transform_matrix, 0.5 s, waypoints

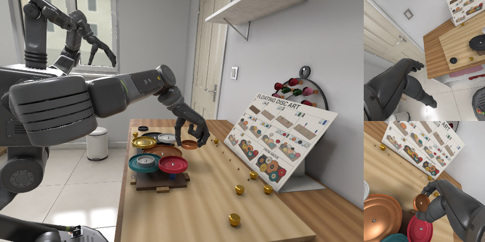R 472 -372 130, 0 0 -100, 94 -34 0, 49, tips 15 14 124, 24 78 126, 6 78 125, -10 43 56, -22 42 51. L 280 248 348, 0 0 -100, -100 0 0, 96, tips 15 12 123, 21 -106 124, 4 -106 125, -13 -107 122, -28 -104 102. Base. Camera 158 -883 372, 46 84 -27, 89 -46 7
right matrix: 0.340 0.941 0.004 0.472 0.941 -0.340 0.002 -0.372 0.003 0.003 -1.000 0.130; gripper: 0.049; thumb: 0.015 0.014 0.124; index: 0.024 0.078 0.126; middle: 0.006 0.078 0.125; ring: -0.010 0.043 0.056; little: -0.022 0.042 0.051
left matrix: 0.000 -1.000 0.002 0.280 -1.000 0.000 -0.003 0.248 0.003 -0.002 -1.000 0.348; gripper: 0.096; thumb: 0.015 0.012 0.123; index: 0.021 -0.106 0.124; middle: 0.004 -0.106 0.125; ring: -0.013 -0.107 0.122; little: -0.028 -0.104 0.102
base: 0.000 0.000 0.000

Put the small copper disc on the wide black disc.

right matrix: 0.325 0.946 0.000 0.458 0.946 -0.325 0.004 -0.176 0.004 -0.002 -1.000 0.130; gripper: 0.035; thumb: 0.016 0.029 0.122; index: 0.023 0.071 0.125; middle: 0.006 0.070 0.123; little: -0.021 0.042 0.051
left matrix: 0.000 -1.000 0.003 0.280 -1.000 0.000 -0.004 0.249 0.004 -0.003 -1.000 0.348
